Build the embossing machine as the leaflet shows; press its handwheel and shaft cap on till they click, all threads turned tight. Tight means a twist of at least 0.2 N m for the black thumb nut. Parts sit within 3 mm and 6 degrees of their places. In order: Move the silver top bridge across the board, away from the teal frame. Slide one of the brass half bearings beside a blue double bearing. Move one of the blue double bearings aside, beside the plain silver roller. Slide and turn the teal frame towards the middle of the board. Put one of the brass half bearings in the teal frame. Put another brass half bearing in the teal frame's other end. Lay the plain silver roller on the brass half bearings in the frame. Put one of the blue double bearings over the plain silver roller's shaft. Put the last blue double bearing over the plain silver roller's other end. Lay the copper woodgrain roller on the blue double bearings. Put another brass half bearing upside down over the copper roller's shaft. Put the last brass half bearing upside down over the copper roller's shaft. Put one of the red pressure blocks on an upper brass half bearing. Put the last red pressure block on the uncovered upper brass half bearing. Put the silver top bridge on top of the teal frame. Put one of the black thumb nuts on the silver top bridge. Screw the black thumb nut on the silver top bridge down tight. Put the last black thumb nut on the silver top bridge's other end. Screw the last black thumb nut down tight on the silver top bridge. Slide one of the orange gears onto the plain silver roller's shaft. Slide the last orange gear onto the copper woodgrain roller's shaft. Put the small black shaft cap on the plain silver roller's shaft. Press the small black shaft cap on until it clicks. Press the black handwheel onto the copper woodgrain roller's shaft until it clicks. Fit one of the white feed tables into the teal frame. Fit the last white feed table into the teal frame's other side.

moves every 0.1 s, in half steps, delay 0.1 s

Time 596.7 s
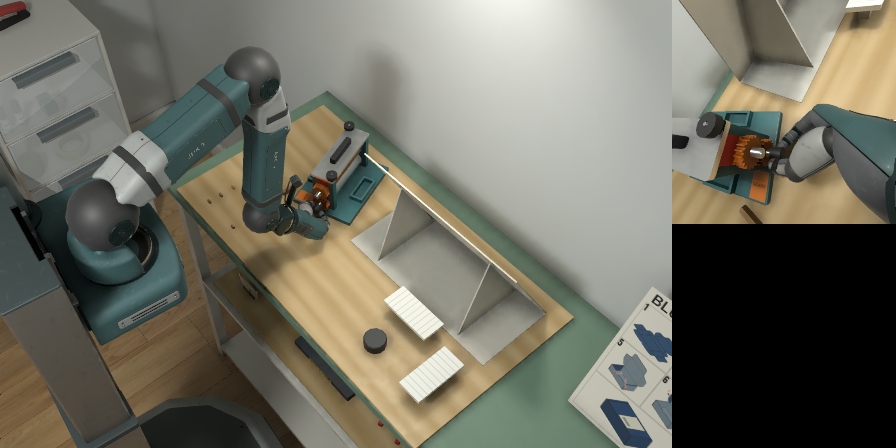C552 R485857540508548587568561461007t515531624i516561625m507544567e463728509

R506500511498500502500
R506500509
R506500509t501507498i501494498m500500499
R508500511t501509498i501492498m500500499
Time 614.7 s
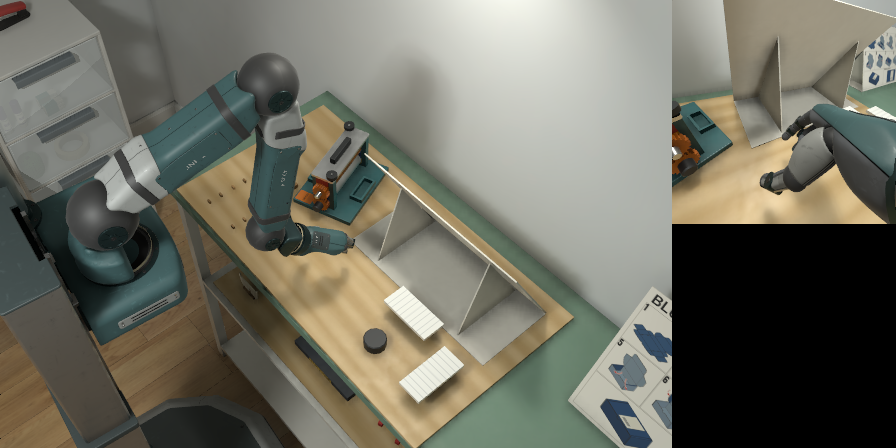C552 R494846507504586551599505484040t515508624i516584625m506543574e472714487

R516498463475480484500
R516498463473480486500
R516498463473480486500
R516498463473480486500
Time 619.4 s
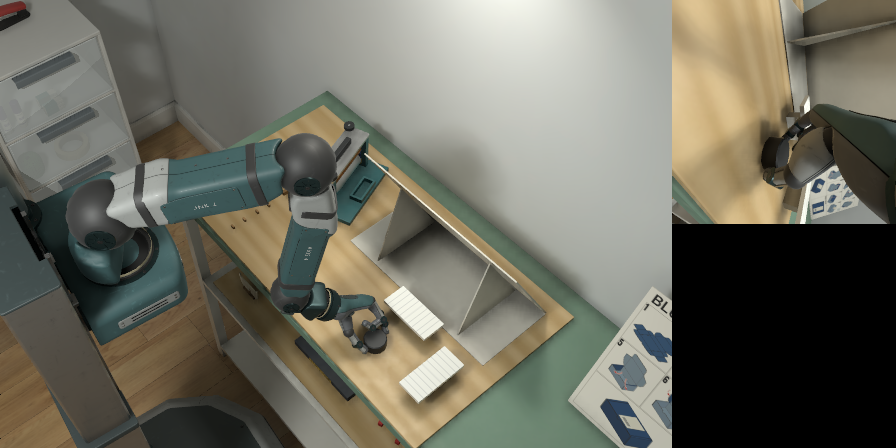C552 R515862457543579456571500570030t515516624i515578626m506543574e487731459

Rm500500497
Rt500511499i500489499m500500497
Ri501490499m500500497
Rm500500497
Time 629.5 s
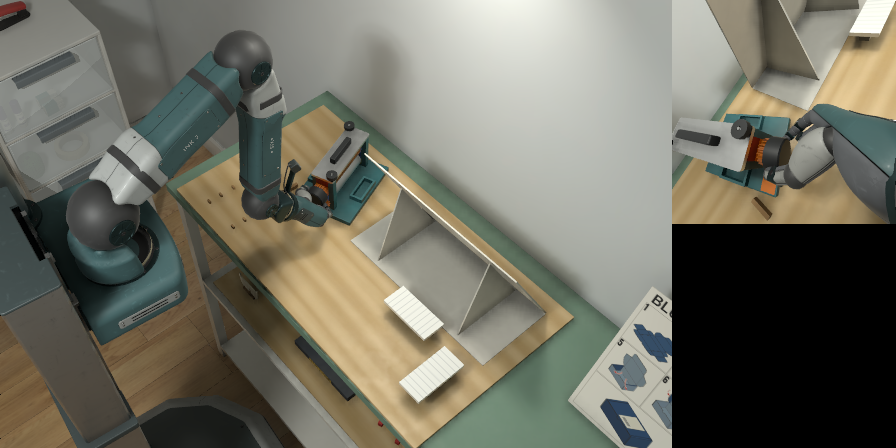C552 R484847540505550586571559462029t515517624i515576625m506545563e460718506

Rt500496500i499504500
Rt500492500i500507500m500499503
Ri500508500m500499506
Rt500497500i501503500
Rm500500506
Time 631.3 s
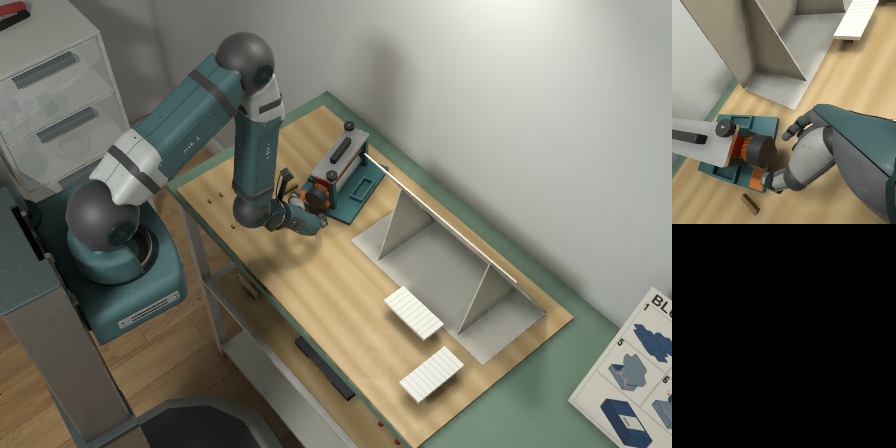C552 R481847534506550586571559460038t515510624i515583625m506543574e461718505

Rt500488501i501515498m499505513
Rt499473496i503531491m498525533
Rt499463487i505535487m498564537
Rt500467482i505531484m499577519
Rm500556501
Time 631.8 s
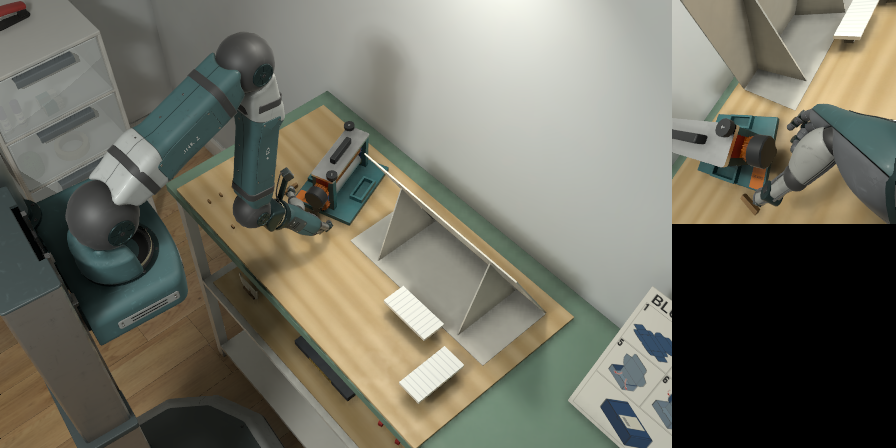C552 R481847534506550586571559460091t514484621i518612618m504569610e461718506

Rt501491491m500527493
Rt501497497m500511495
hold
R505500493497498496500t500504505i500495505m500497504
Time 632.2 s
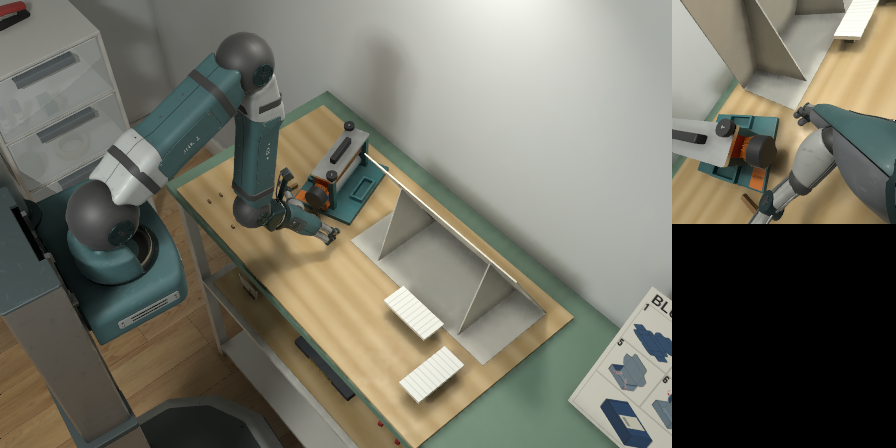C552 R481847534506550586571559460096t515464606i521630607m504628610e461718506

R514500477492494491500m500495505
R524500462488492488500t500504504i500495504
R533498452483490485500t500503501m500498500
R536496445479486481500t500508504i500494503m500497501
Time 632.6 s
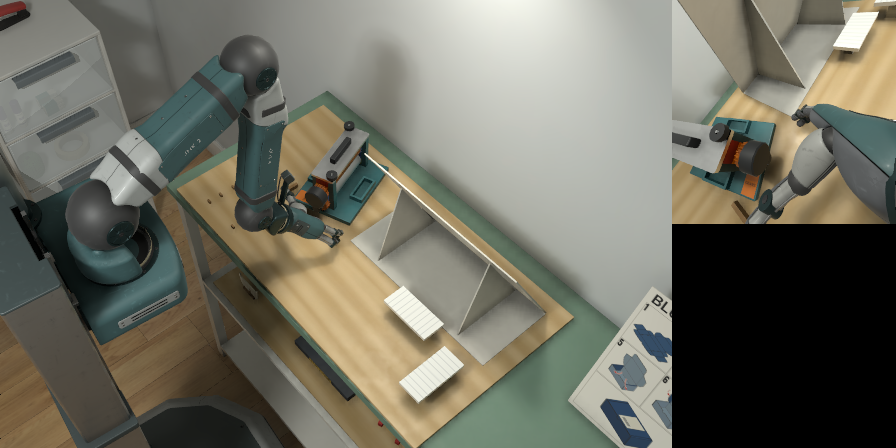C552 R484847530506554584575553460096t515468611i521625611m504625613e464718503

R539498441476486480500t500501501i500499501m500499501
R540498439474486480500t500503502i500496502m500497502
R540498439475486482500t500496498i500502499m500501500
R538498439473486482500t500497499
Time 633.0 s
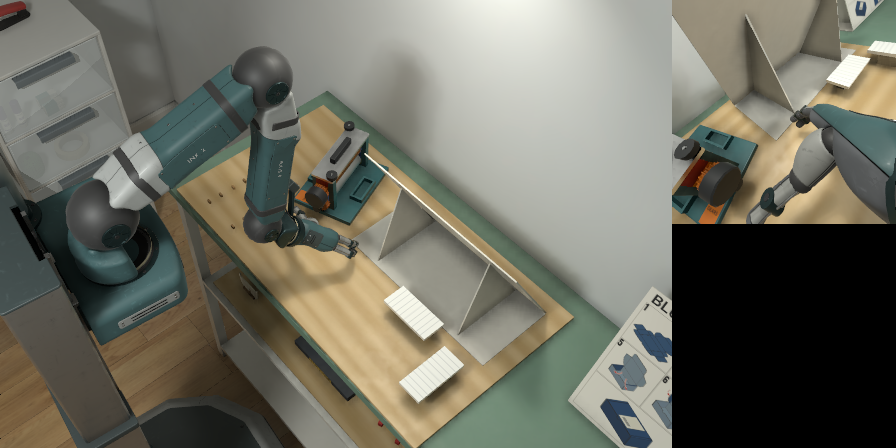C552 R491847518506567574585535461096t515472613i521622613m504623614e470717493

R538500439473484484500m500502499
R541498440471484485500
R541498440471484485500
R538498439471484487500
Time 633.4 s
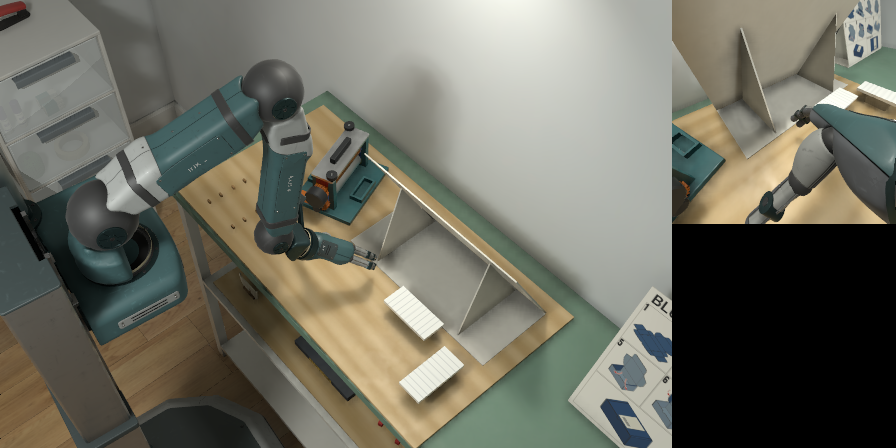C552 R499847505507579560593517466096t515469612i521623612m504624614e475715483

R538498439471484487500
R541498440470484489500
R541500440470482489500
R539500441470482489500
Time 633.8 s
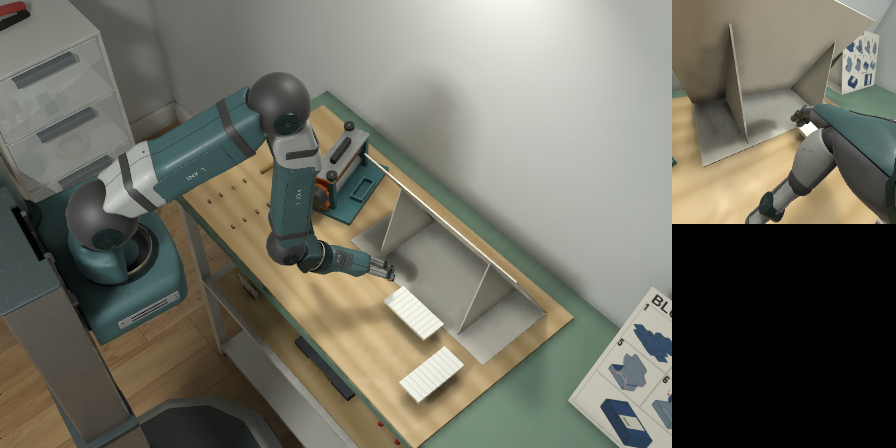C552 R508847491509590543597502476096t515469612i521623612m504624614e477713474

R538500439468482491500
R538500439468482491500
R539500441468480491500
R539500441466480493500
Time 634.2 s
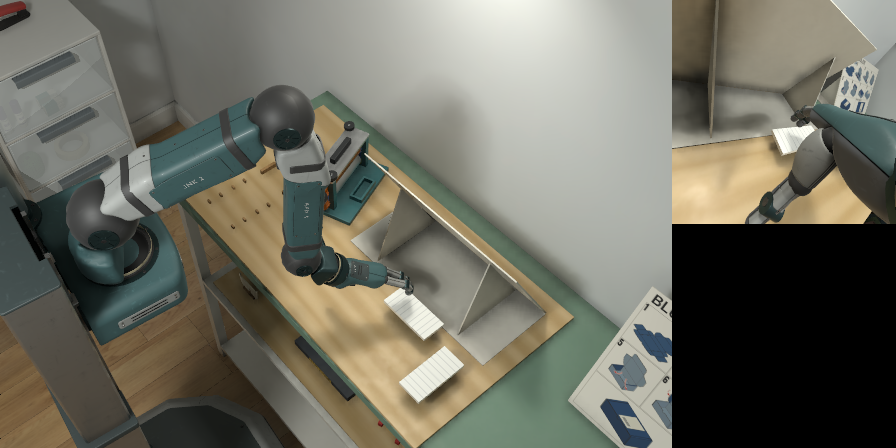C552 R516848478511597523599491490096t515469612i521623612m504624614e479712465

R539500441467480495500
R539500441467480495500
R539502441467478495500
R538502439467478495500
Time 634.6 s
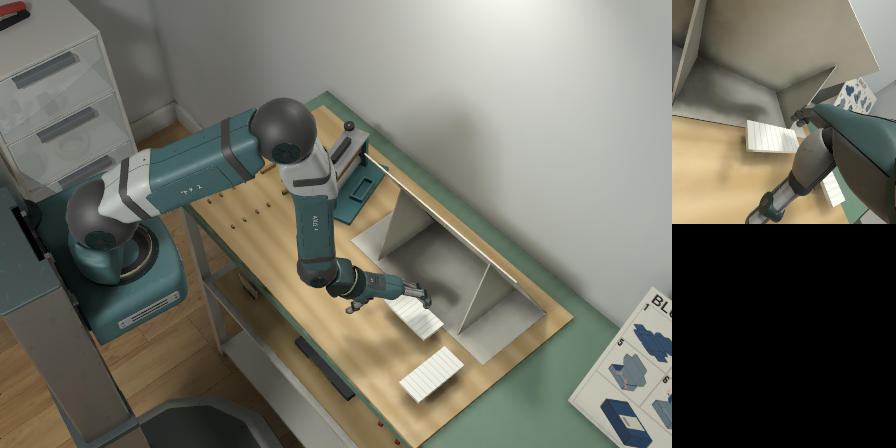C552 R524848466513599502599487508096t515469612i521623612m504624614e480712458

R538502439467478495500
R534500446471480497500
R525502457477484498500
R521502466482488499500
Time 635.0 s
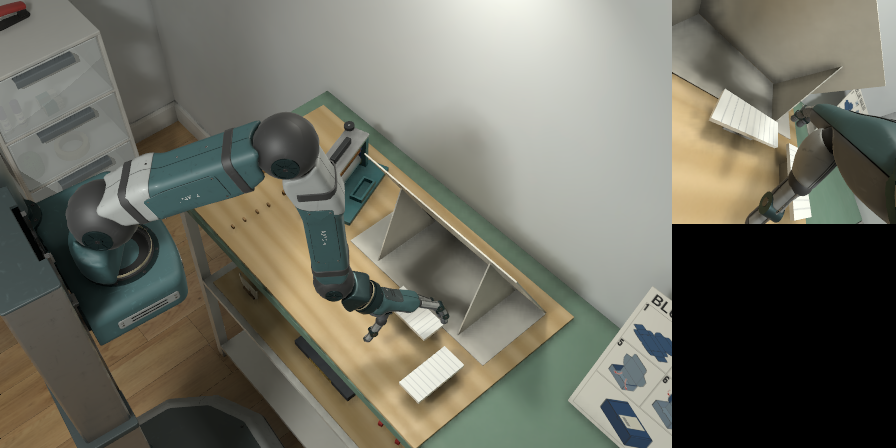C552 R532848453517597481596489526096t515469612i521623612m504624614e481713452

R517502471484488499500
R521502466480486499500
R527502455474482500500
R531502452474482500500
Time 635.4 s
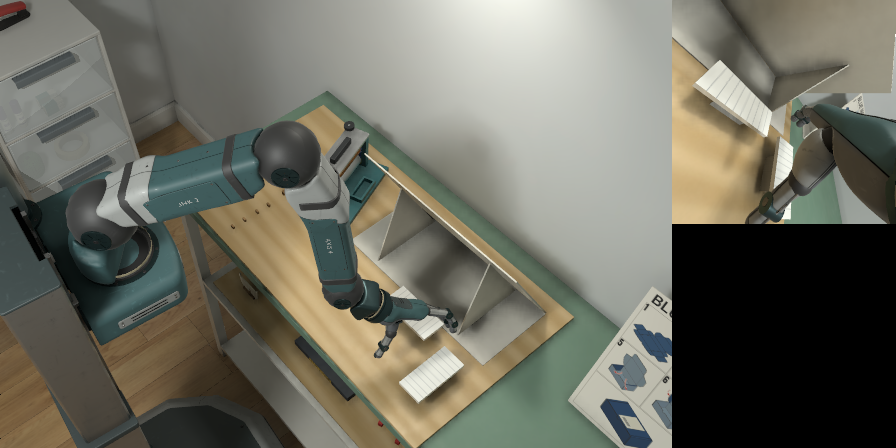C552 R536849446520593469593492537096t515469612i521623612m504624614e481714448

R527502457476484500500
R517502471484490499500
R508500487
R501500496498498500500
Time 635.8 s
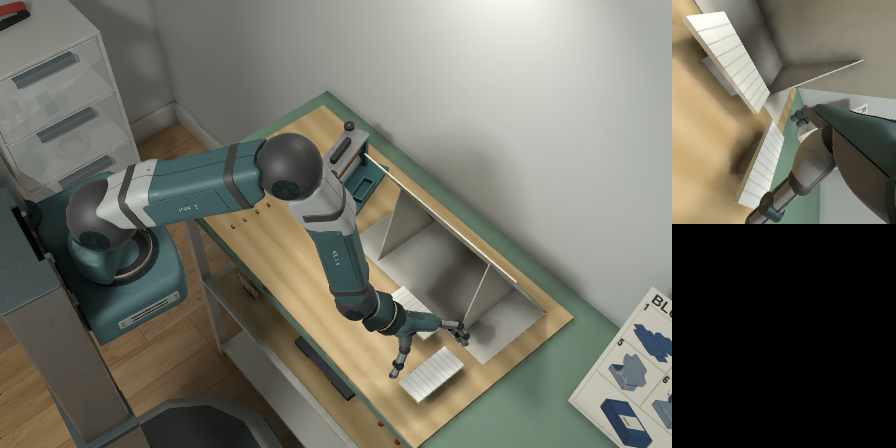C552 R542849437524587457588499547096t515469612i521623612m504624614e482716445

hold
R500500500500500500500
hold
hold
R501510496
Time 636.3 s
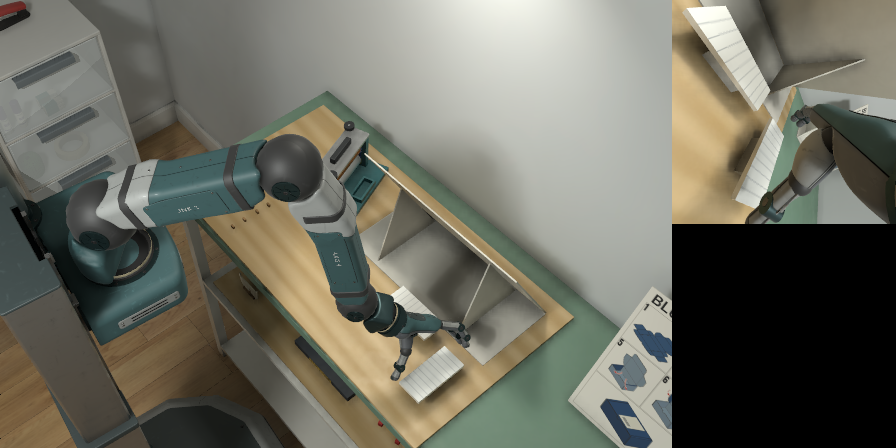C552 R542849436524587456588500548096t515469612i521623612m504624614e482717444

R503522491500502500500
R505530491
R505532491
R503528493
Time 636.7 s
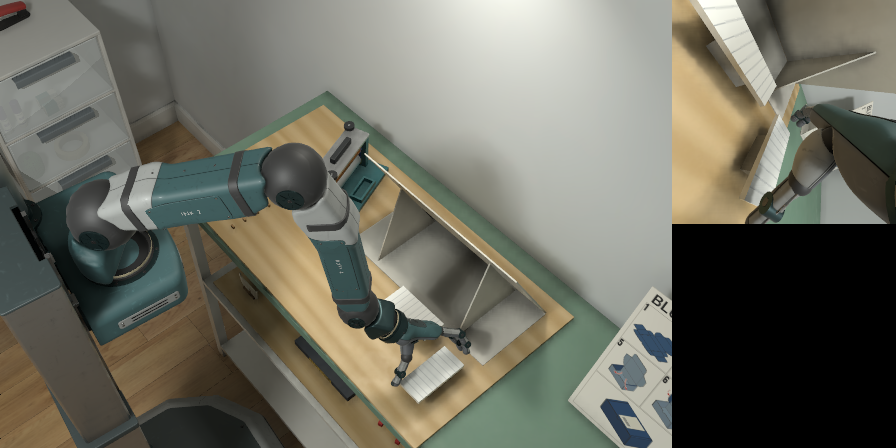C552 R543854435523587456588500547096t515469612i521623612m504624614e483720444

R501520496
R502510498
R502504500500500500500
R500500500
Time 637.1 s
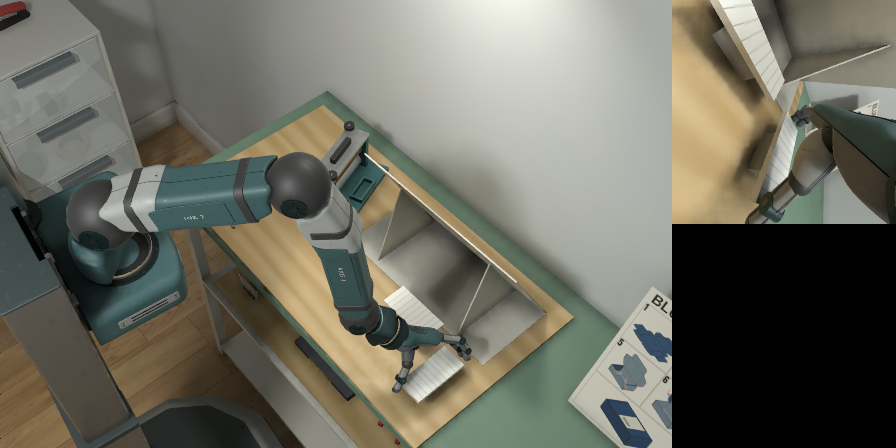C552 R543857434523586455588500547096t515469612i521623612m504624614e485724443

Rt500505503i500496504m500495504
hold
Ri500494504m500495504
Rt500500499i500492505m500495504
Rt500497497m500494503
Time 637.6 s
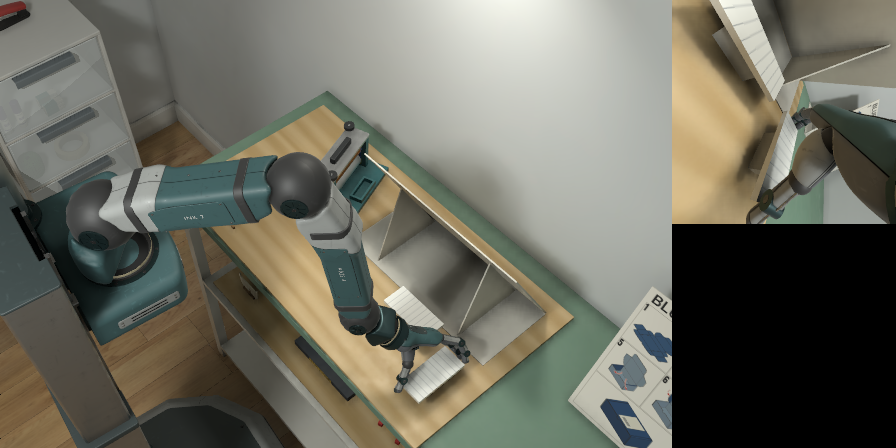C552 R543857434523586455588500547096t515473615i521619616m504620617e485724443

Rt500498498i500498501m500498500
Rt500503501i500498500m500499499
Rt500504503
hold
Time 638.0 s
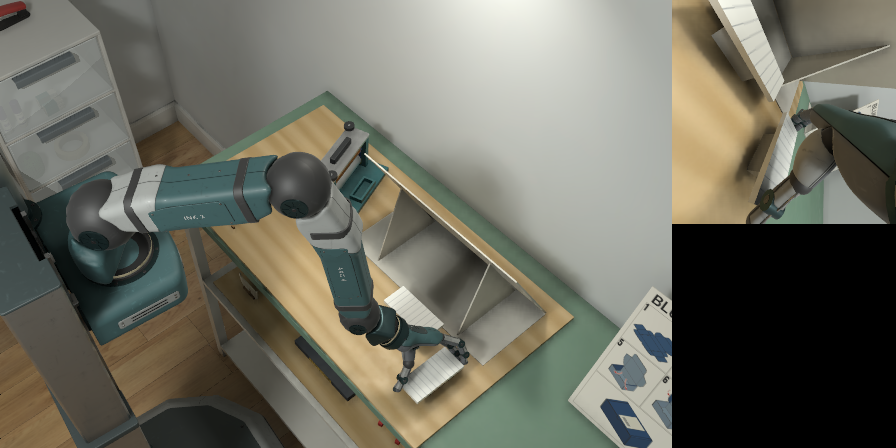C552 R543857434523586455588500547096t515472613i521614619m504616619e485724443

Ri500498501m500498501
Rt500501500i500497502m500497502
hold
hold
R502500500509510505500
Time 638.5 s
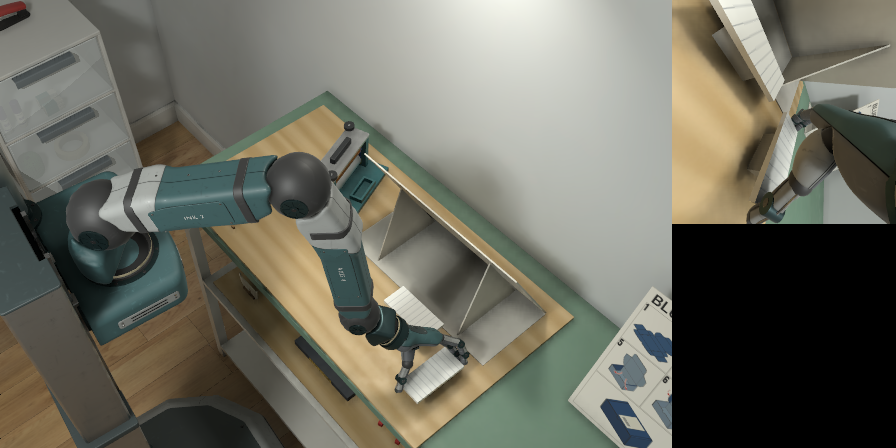C552 R543857434523586455588500547096t515474615i521614619m504616620e485724443

R502502498519520507500
R504500497522524509500
R502500498522524509500
R502500498522526509500
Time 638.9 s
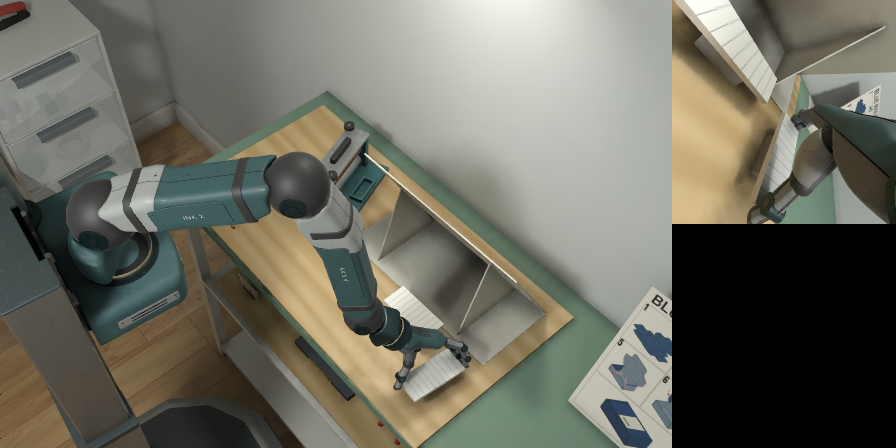C552 R543857434515592463593499537096t515474615i521614619m504616620e484723442

R501500496521526507500
R501500496521526505500
R502498498521526505500
R502498498521526503500
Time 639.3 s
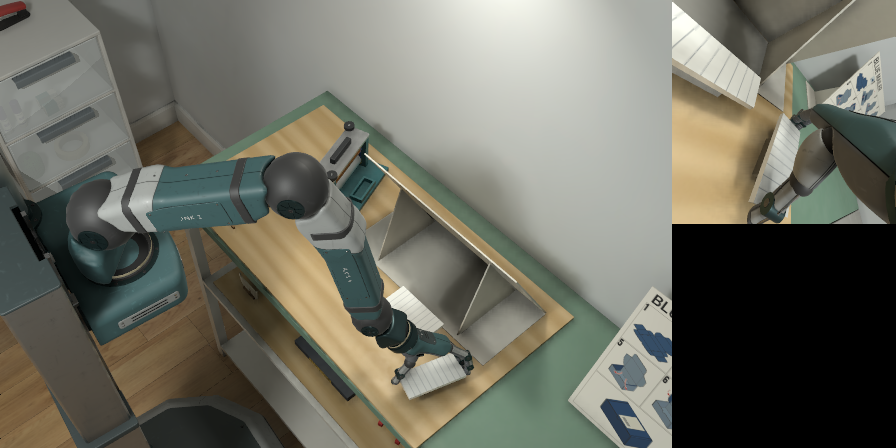C552 R543858434505597476598500519096t515474615i521614619m504616620e484723441

R502500498520526501500
R502500498520528501500
R502500498518526501500
R500498498512516500500
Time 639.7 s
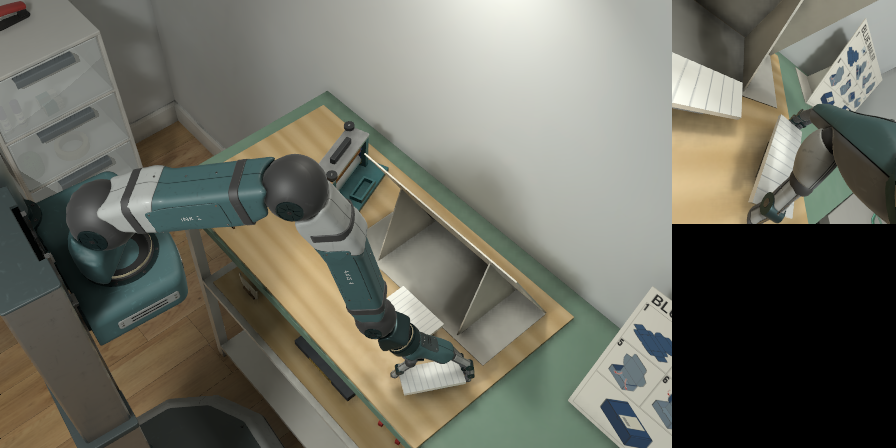C552 R543858434500600490600500499096t515474615i521614619m504616620e484722440

R500500500
hold
R500500500
hold
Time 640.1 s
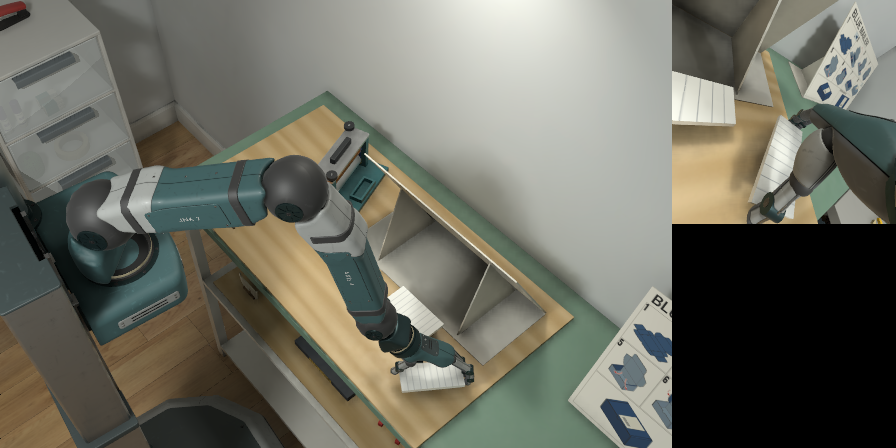C552 R543858434499600495600500492096t515474615i521614619m504616620e484722439

Ri500499500m500499500
Rt500499499i500501499m500501499
Rt500496498i500504498m500504498
Ri500503498m500503498
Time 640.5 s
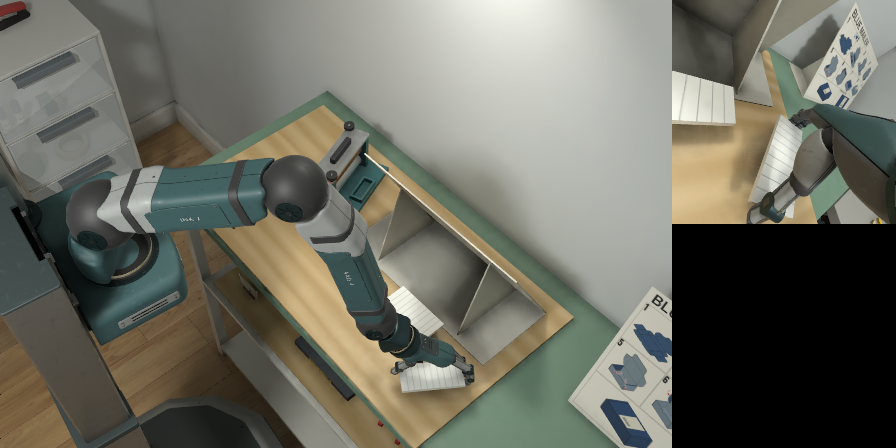C552 R543858434499600495600500492096t516475615i521615619m504617619e484722439

hold
Rt500501501i500504497m500503498
Rt500502501m500502498
hold
hold
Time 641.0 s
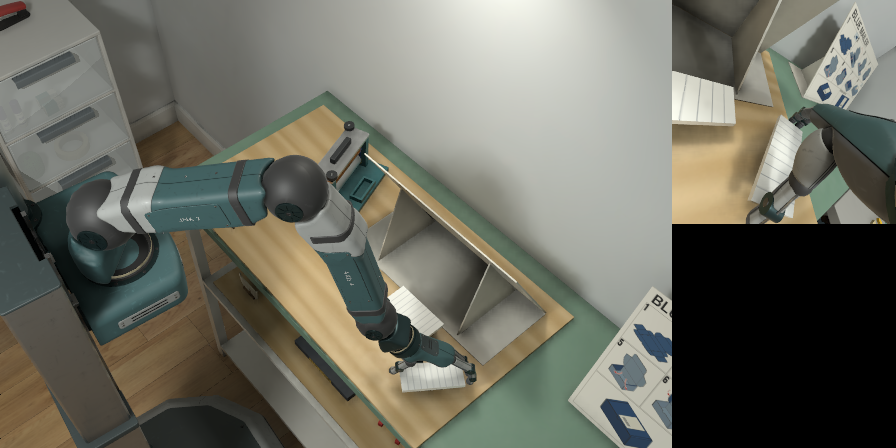C552 R543858434500600495600500492096t515472614i521620615m504621616e484722439

R499500496496494499500
R501498492490488500500
R500498488486484500500
R500498488486482500500
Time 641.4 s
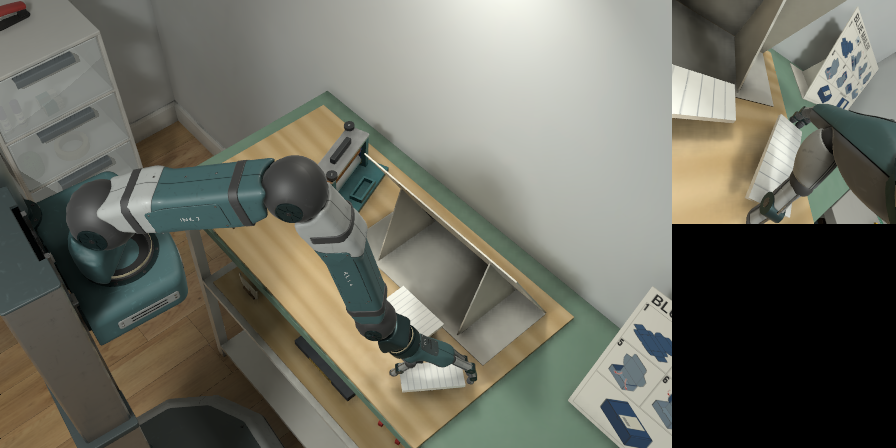C552 R543857433500600492600500496096t515472614i521621615m504621616e484722439

R500500488486484500500
R500500490488486500500
hold
R500500498
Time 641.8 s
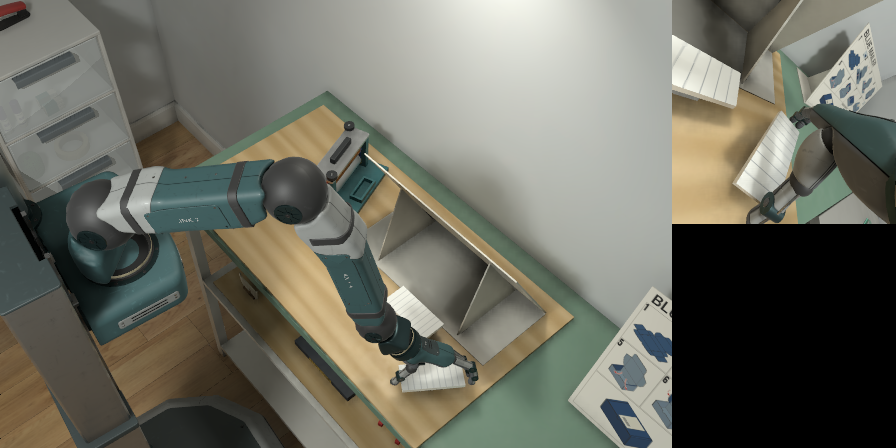C552 R543857430501598482600500508096t515472614i521621615m504621616e484722438

hold
Rt500505504i500494504m500495504
hold
Ri500494504m500495504
Rt500501500i500495503m500495503
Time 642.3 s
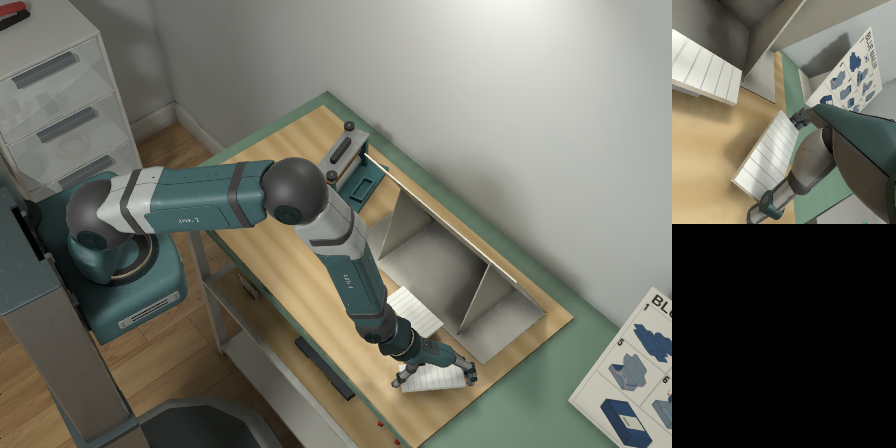C552 R543857430502598481600500508096t515475617i521617618m504618619e484722438

Rt500498498i501500500m500494503
Ri500500499m500494503
Rt500505502i500496502m500499500
Rt500514505i500489504m500496500
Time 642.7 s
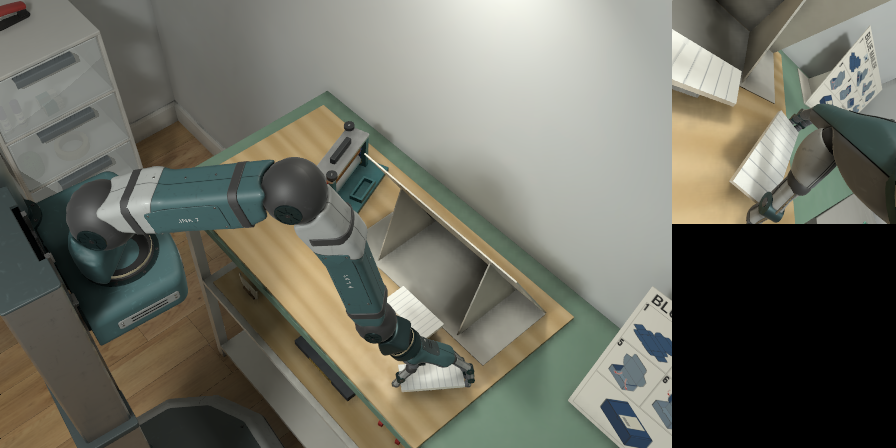C552 R543857430502598481600500508096t515474615i521615618m504613622e484722438

Rt501523508i500484506m500492501
Rt501523507i499483506m500490502
Rt500523507i499482506m500489502
hold
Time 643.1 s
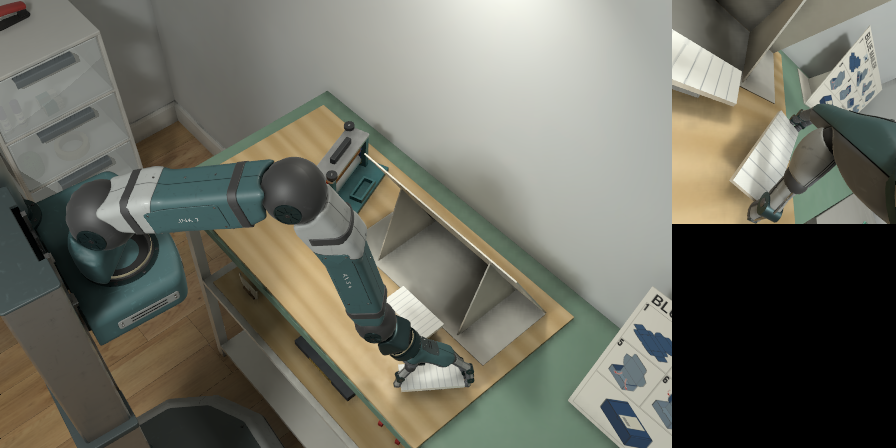C552 R543857430502598481600500508096t515478617i521613620m504612622e484722438

hold
R498490498m501490502
R498478500
R497470505500498500500
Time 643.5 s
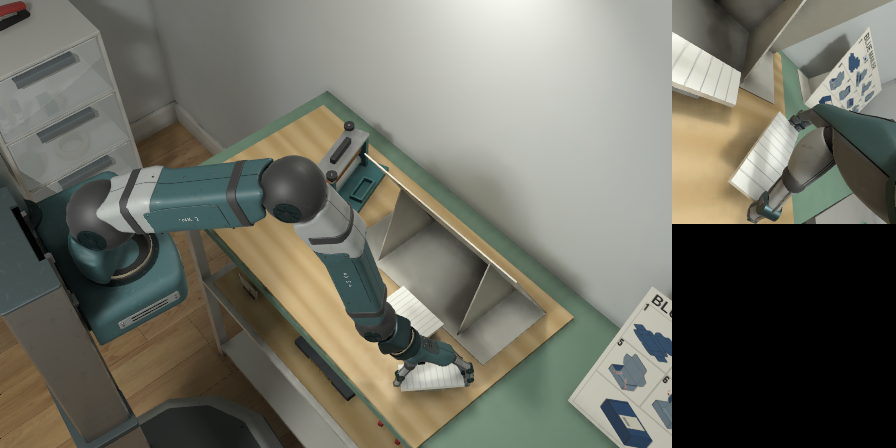C552 R543856430502598481600500508096t515478618i521613620m504612622e483721438

R492468512498496500500
R489472518498494502500
R486478523498494502500
R482484527500494502500
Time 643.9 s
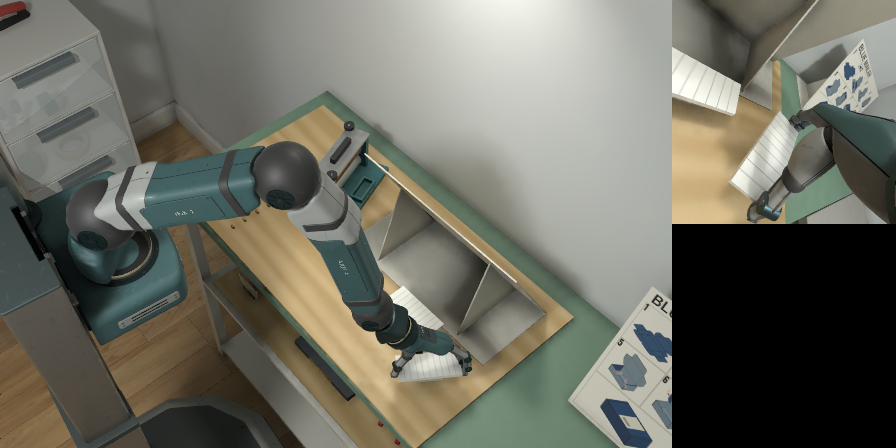C552 R541850433501598480599501512096t515478618i521613620m504612622e481716440

R483484529500494502500
R481486530498492502500
R481486530498492502500
R479486532498492502500t500522506i499483505m500489502
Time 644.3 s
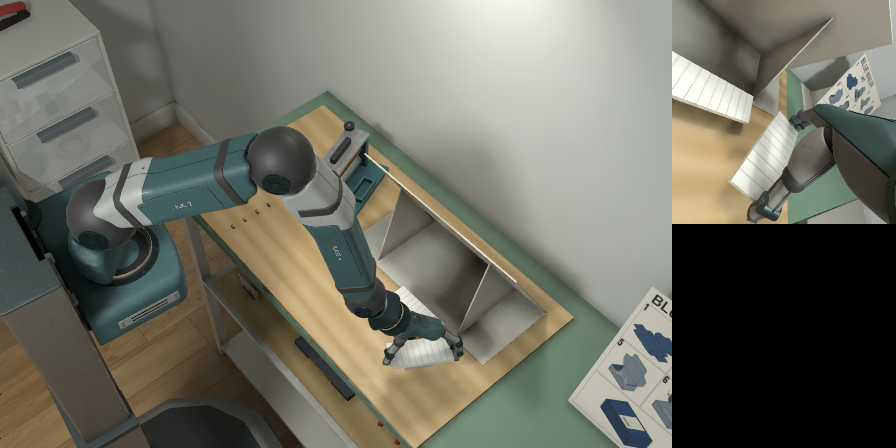C552 R537847438501598480599502517096t515478618i521613620m504612622e479711443

R478484538498490502500
R473480545498488502500
R468478554498486502500
R465476560497482505500
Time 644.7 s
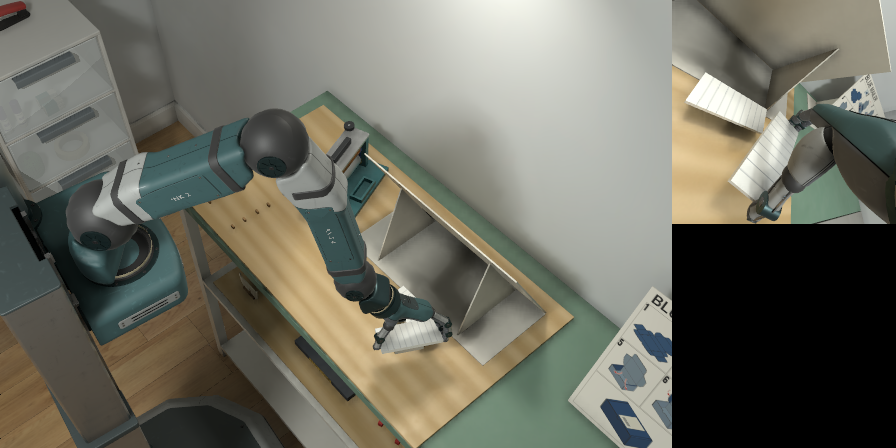C552 R532843447501598479597504524096t516478618i521613620m504612622e477707448

R462474565497480505500
R459472568497480505500
R459472570498480502500
R459472572496478503500t499521506i499484505m501488503
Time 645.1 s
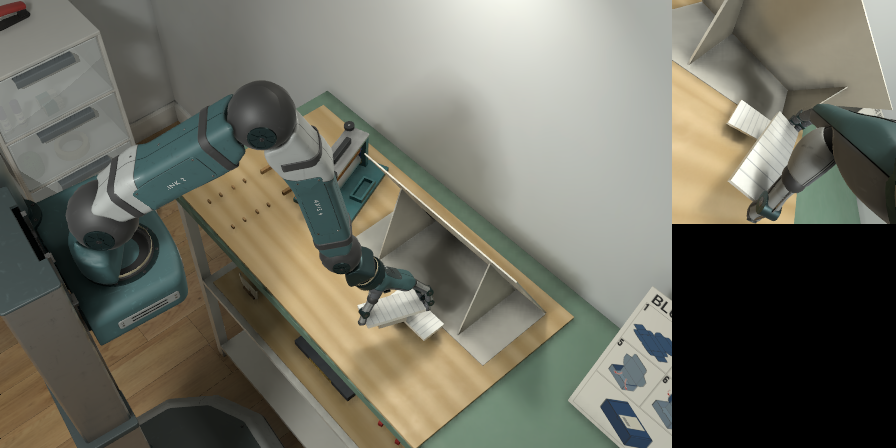C552 R524837460502597477592507538096t516478618i521613620m504612622e473700455

R461472571497478505500
R461472571497478505500
R459474572496478503500
R459474572496476503500
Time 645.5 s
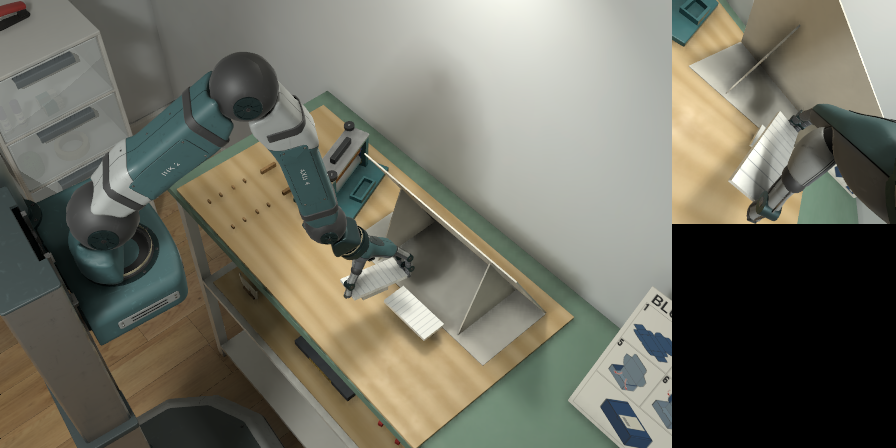C552 R516831474504597475585510552096t516478618i521613620m504611623e467694463

R461472571496476503500
R460474574496476503500
R462474573498476502500
R462474573498476502500
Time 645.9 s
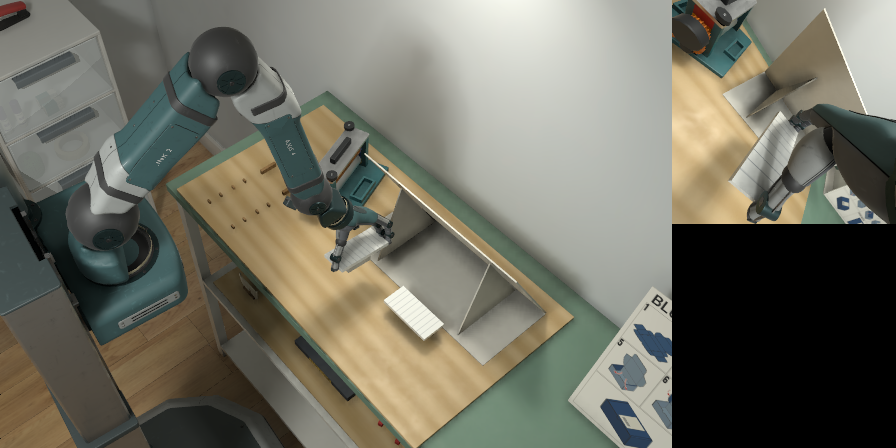C552 R508826489508596473574513566096t516478618i521613620m504611623e459688470

R460472574496476503500
R459474572496476503500
R460474574496476503500
R463476573498476502500t498520506i500484505
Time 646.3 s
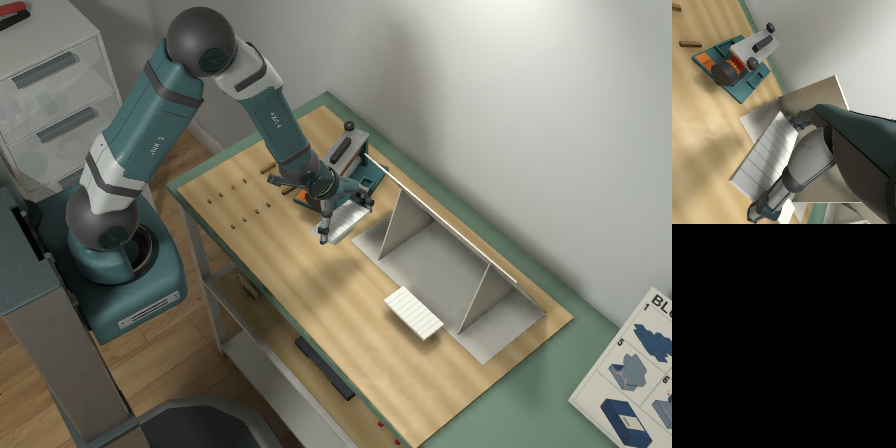C552 R501820503511595472561516578096t516478618i521613620m504611623e452684476

R467478572498478500500
R477486571500482500500
R492494572502484500500
R510506573504490497500
